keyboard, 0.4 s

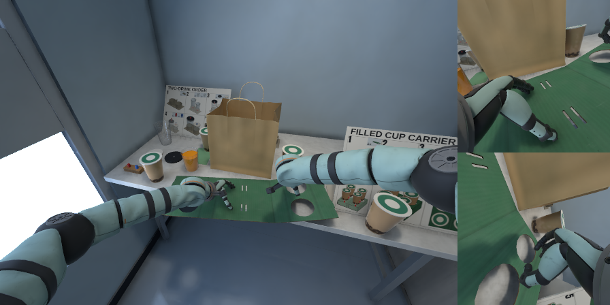R 237 482 468, 44 90 -3, 8 0 100, 20, tips 13 17 91, 14 61 92, 5 37 58. L 3 532 476, 57 82 2, -8 7 -99, 81, tips 14 10 103, 18 -88 104, 4 -90 105. Base. Head 4 22. Camera 548, -1 57 82, 100 1 0

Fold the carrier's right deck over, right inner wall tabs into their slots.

R> a3 r6 j3 x1 thumb 0 1 0 middle 0 0 2 L> x9 thumb -1 0 -1
